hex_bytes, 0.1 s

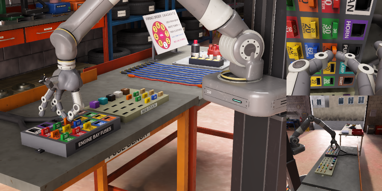R -276 514 1467, -5 100 3, -84 -6 54, 2, tips 0 -13 174, 30 96 176, 0 12 177, -30 96 176. Base. Camera 563, 0 29 96, 100 2 0

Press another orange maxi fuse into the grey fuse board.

7F47F582D800800800FFF800800800800800800800800800800800800800800800
